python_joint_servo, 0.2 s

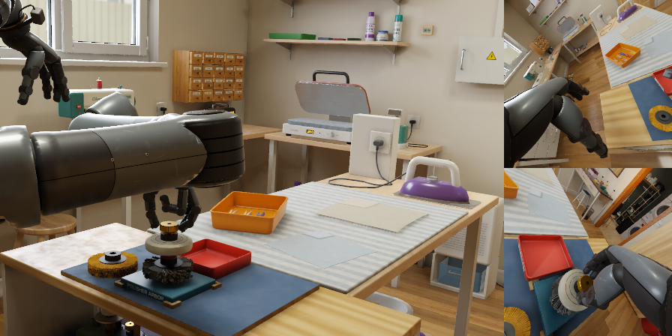R joints 80 63 -74 111 68 -111 132, 582 -227 979, -1 1 -100, 31 -95 -1, 37, tips 17 19 124, 26 73 125, 6 73 124, -13 40 66. L joints 90 51 -50 99 69 -98 62, 616 74 1193, 0 0 -100, -100 0 0, 96, tips 17 13 122, 29 -106 123, 6 -107 125, -18 -107 121. Torso joints 591. Camera -351 -669 1291, 94 29 -19, 30 -95 4
right.servo_j([1.393, 1.097, -1.290, 1.935, 1.189, -1.943, 2.305])
right.gripper.move(0.037)
right.move_thumb(0.017, 0.019, 0.124)
right.move_index(0.026, 0.073, 0.125)
right.move_middle(0.006, 0.073, 0.124)
right.move_ring(-0.013, 0.040, 0.066)
left.servo_j([1.568, 0.891, -0.870, 1.733, 1.208, -1.714, 1.079])
left.gripper.move(0.096)
left.move_thumb(0.017, 0.013, 0.122)
left.move_index(0.029, -0.106, 0.123)
left.move_middle(0.006, -0.107, 0.125)
left.move_ring(-0.018, -0.107, 0.121)
torso.move(0.591)

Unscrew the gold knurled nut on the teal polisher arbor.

right.servo_j([1.587, 0.989, -1.479, 1.723, 1.508, -2.012, 2.717])
right.gripper.move(0.030)
right.move_thumb(0.017, 0.023, 0.124)
right.move_index(0.026, 0.068, 0.125)
right.move_middle(0.006, 0.068, 0.124)
left.servo_j([1.564, 0.891, -0.872, 1.736, 1.206, -1.711, 1.081])
torso.move(0.592)
